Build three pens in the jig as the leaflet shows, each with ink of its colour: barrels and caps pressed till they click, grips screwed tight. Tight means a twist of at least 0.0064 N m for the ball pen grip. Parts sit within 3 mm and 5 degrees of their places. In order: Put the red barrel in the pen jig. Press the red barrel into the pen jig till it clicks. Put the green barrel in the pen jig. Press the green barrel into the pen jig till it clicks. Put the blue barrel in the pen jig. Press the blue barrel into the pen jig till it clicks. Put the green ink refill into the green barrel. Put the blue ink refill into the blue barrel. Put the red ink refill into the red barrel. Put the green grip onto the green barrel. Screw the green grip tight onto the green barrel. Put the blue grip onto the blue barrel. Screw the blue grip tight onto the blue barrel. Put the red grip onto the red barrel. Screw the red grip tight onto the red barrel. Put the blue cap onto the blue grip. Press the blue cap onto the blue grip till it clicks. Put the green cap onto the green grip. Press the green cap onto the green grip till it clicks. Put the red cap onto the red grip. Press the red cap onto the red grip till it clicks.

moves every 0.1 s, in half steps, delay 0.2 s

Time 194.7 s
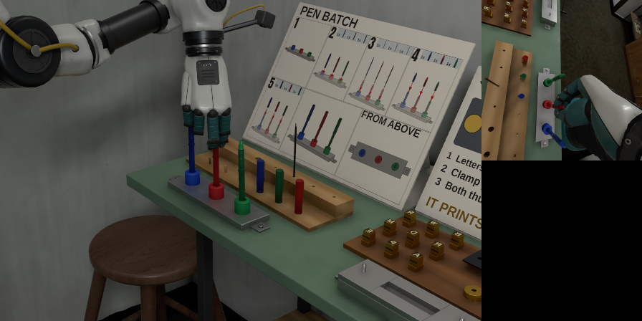C524 R491613534496595531512531406002t515538624i524554626m506556625r490542560l479540554e423567498

Rr500499501
Rt500504499
Rt500502500i500499500m500499500
Rt500499500i500499500m500499500r500501499l500500499
Rt500498500i500502500m500502500
Rt500496500i500505500m500504500
Rt500496500m500504500
Rt500498500i500503500m500503500
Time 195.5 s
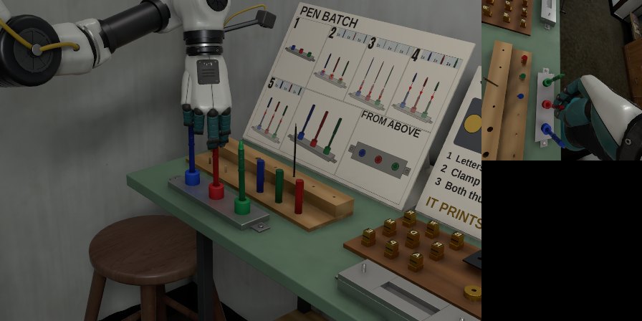C524 R491613534496595530512531406004t515536624i525555626m506556625r490542560l478540554e423566498

Ri500503500r500500502l500500502
Ri499502500
R500498500501474498500
R502498501501428498500r499500502l500500502
R502498501500390500500t500499500
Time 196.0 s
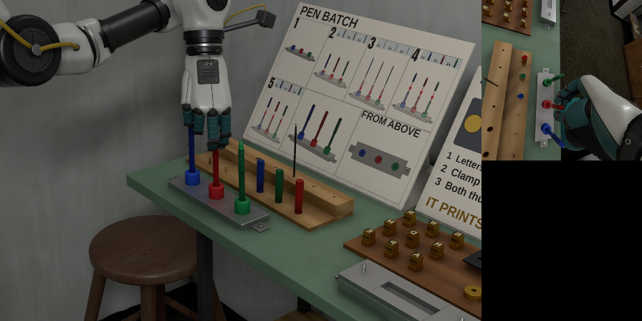C524 R490613534496595530512531406012t515533624i524560626m506560625r490542561l478540555e423566498

R501496503500374500500r500500502
R500496504500370500500r500500502l500500502
R498496504500370500500
R498496504500370500500r500499501l501500501
R498496504501372498500r500499501
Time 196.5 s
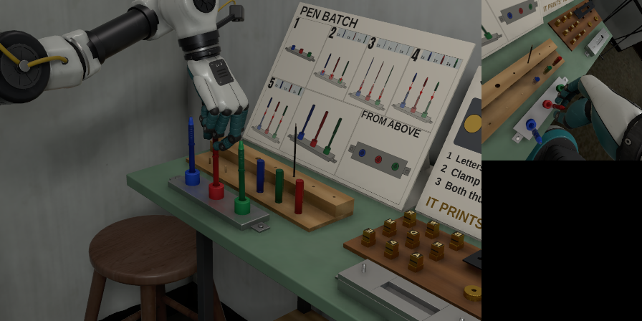C524 R491613535474595518577531445013t515532624i524561626m506561625r490542563l478540557e420571490

R497496505501370498500l501499501
R496496505500370500500r500499501
R494496504500372500500
R494496504502374501500r500499501
R494496504502376501500
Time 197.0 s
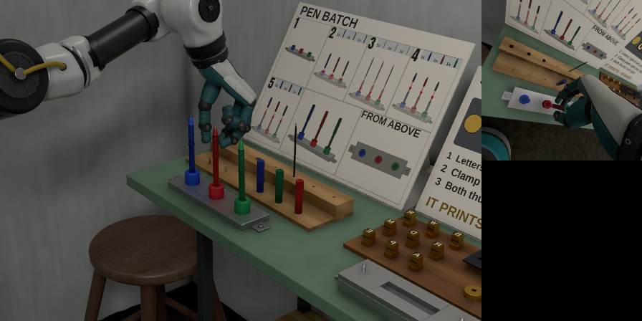C524 R491613534472595485585531543013t515532624i524561626m506561625r490541565l479539559e423571479

R495496502502376501500
R493496501502376501500
R492496498500376500500
R492496498500376500500
R492496498500376500500
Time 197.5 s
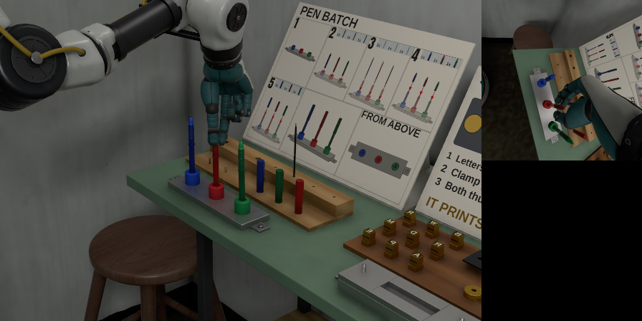C524 R491613534498595469506531595013t515532624i524561626m506561625r490540566l479539559e430566479

R495496497500378500500
R495496497500376500500
R495496496499384502500
R495496496499422502500
R496496498500466500500
